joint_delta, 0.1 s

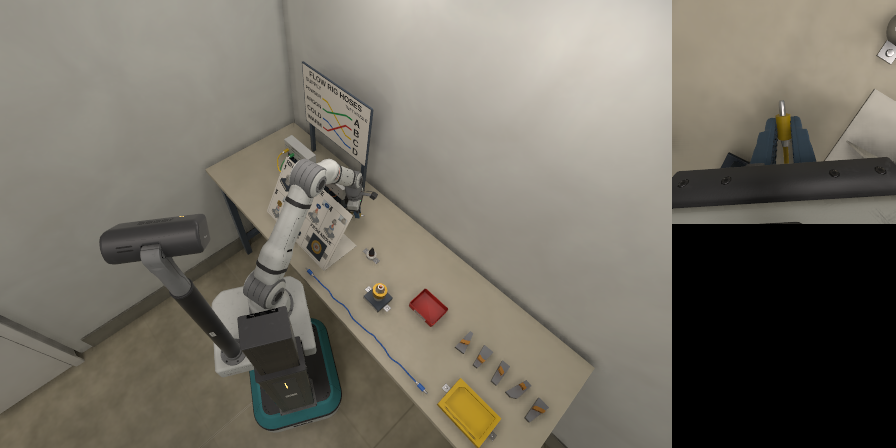R joints 48 38 101 -15 39 -98, 409 -441 914, -8 -15 -99, -87 49 0, 14. Torso joints 527. Base. Camera -489 -99 2195, 55 -15 -82, -25 -97 1

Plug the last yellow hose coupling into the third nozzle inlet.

R483438509536534342486 B500500500
